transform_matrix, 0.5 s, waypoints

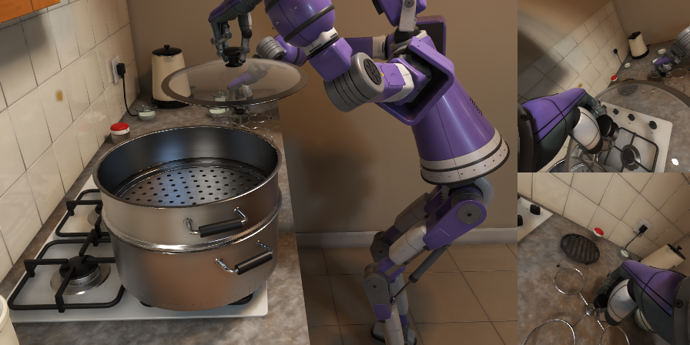R 583 68 108, 0 0 -100, 100 0 0, 22, tips 15 27 124, 24 65 125, 6 64 125, -10 42 56. L 422 463 388, 0 0 -100, -97 26 0, 25, tips 15 -24 125, 24 -67 125, 7 -62 126, -10 -43 56. Base. Camera 14 1390 621, 32 -83 -46, -94 -35 -3
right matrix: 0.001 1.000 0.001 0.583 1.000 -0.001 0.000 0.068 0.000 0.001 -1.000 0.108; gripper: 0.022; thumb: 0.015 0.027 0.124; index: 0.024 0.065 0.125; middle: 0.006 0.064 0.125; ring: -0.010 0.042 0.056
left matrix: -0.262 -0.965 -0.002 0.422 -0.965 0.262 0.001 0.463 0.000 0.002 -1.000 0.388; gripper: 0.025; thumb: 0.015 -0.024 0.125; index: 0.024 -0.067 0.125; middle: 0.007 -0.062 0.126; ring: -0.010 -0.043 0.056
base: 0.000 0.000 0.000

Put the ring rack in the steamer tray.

right matrix: 0.000 1.000 0.001 0.577 1.000 0.000 0.000 0.078 0.000 0.001 -1.000 0.221; gripper: 0.007; thumb: 0.016 0.044 0.119; index: 0.023 0.057 0.123; middle: 0.006 0.055 0.121
left matrix: -0.262 -0.965 -0.001 0.421 -0.965 0.262 0.001 0.462 0.000 0.001 -1.000 0.391; gripper: 0.010; thumb: 0.016 -0.037 0.122; index: 0.023 -0.061 0.124; middle: 0.006 -0.056 0.123
